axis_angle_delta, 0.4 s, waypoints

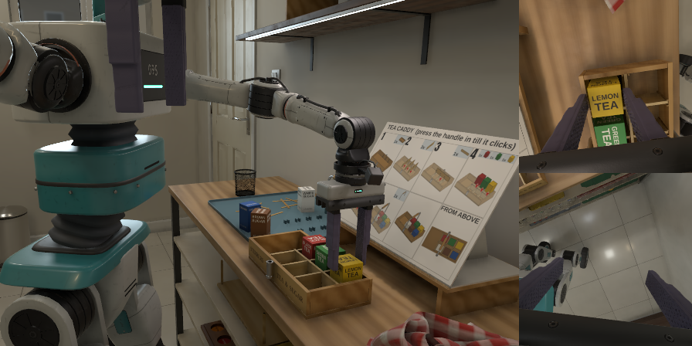R 289 -359 417, 0 0 -100, 0 -100 0, 128. L 545 -19 86, 0 0 -100, -88 -48 0, 55. Base. Camera 454 -798 432, -11 97 -21, 99 11 1

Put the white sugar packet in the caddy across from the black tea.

right position: 0.0 0.0 -0.1
left position: -0.8 3.3 5.4; rotation: 0.02 -0.07 -1.00 0.8; gripper: 6.5
base: 0.0 0.0 0.0
